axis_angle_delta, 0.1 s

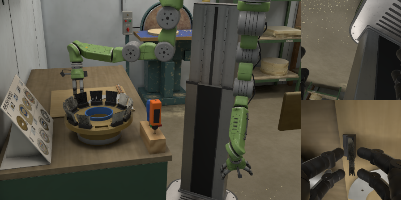R 267 -636 939, 21 15 -97, -78 -57 -26, 18, tips 18 -17 146, 18 17 146, -18 17 146, -18 -17 146. L 87 214 596, -53 0 -85, 36 -90 -23, 126, tips 18 74 147, 18 -74 147, -18 -74 147, -18 74 147. Base. Camera 1587 403 1577, -84 -39 -37, -43 90 2

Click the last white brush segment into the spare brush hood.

right position: 0.5 0.3 -2.1; rotation: -0.76 -0.60 -0.23 0.1; gripper: 1.7; thumb: 0.0 0.1 -0.1; index: 0.0 0.0 0.0; middle: 0.0 0.0 0.0; ring: 0.0 0.0 0.0
base: 0.0 0.0 0.0
